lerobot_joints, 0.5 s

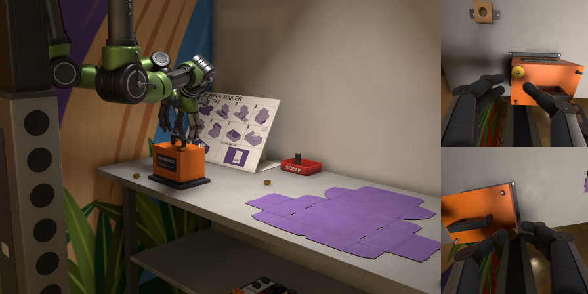R joints -14 -9 108 38 -86 110, 399 -74 971, -1 0 -100, -8 -100 0, 24, tips 0 -20 144, 12 19 145, -12 22 146. L joints -12 -1 100 39 -91 103, 448 70 975, 1 0 -100, -6 -100 0, 29, tips 0 22 145, 12 -24 146, -12 -23 147. Torso joints 813. Base. Camera -584 -1236 1285, 68 70 -22, 72 -70 1
{"right_j1.pos": -13.7, "right_j2.pos": -8.9, "right_j3.pos": 107.9, "right_j4.pos": 38.0, "right_j5.pos": -85.8, "right_j6.pos": 109.8, "right_grip.pos": 19, "right_thumb_x.pos": 0.0, "right_thumb_y.pos": -20.3, "right_thumb_z.pos": 144.3, "right_index_x.pos": 11.5, "right_index_y.pos": 19.3, "right_index_z.pos": 145.2, "right_middle_x.pos": -11.5, "right_middle_y.pos": 21.8, "right_middle_z.pos": 146.5, "left_j1.pos": -12.3, "left_j2.pos": -0.6, "left_j3.pos": 100.2, "left_j4.pos": 39.1, "left_j5.pos": -91.3, "left_j6.pos": 102.8, "left_grip.pos": 23, "left_thumb_x.pos": 0.0, "left_thumb_y.pos": 22.5, "left_thumb_z.pos": 144.7, "left_index_x.pos": 11.5, "left_index_y.pos": -24.1, "left_index_z.pos": 146.1, "left_middle_x.pos": -11.5, "left_middle_y.pos": -23.4, "left_middle_z.pos": 146.5, "t1.pos": 812.9, "forward.pos": 0.0, "left.pos": 0.0, "turn_left.pos": 0.0}

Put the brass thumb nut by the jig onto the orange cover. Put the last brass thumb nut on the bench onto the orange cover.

{"right_j1.pos": -0.1, "right_j2.pos": 2.7, "right_j3.pos": 88.4, "right_j4.pos": 38.1, "right_j5.pos": -78.1, "right_j6.pos": 106.9, "right_grip.pos": 23, "right_thumb_x.pos": 0.0, "right_thumb_y.pos": -24.3, "right_thumb_z.pos": 144.9, "right_index_x.pos": 11.5, "right_index_y.pos": 21.7, "right_index_z.pos": 146.3, "right_middle_x.pos": -11.5, "right_middle_y.pos": 22.3, "right_middle_z.pos": 146.6, "left_j1.pos": -6.2, "left_j2.pos": -17.1, "left_j3.pos": 111.8, "left_j4.pos": 39.3, "left_j5.pos": -90.0, "left_j6.pos": 96.9, "left_grip.pos": 24, "left_thumb_x.pos": 0.0, "left_thumb_y.pos": 23.9, "left_thumb_z.pos": 145.5, "left_index_x.pos": 11.5, "left_index_y.pos": -23.0, "left_index_z.pos": 146.9, "left_middle_x.pos": -11.5, "left_middle_y.pos": -23.8, "left_middle_z.pos": 145.9, "t1.pos": 812.9, "forward.pos": 0.1, "left.pos": 0.0, "turn_left.pos": 0.0}
